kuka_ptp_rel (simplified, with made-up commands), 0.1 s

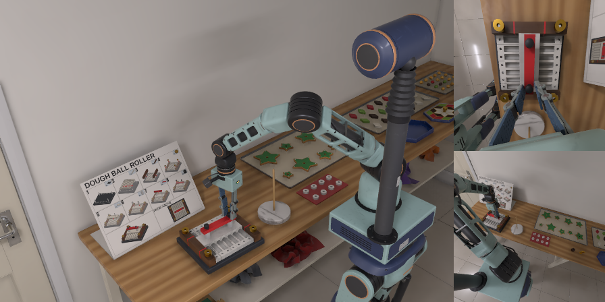R joints -72 45 -45 100 39 51 89, 420 327 124, 1 0 -100, 98 19 1, 27. Torso joints 448. Base. Camera -659 1147 1210, 68 -52 -52, -64 -77 -6

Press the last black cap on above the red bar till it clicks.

PTP_REL {A1 -0.45, A2 -0.72, A3 -0.50, A4 0.02, A5 -0.57, A6 0.60, A7 0.43}
GRIP(27.4)
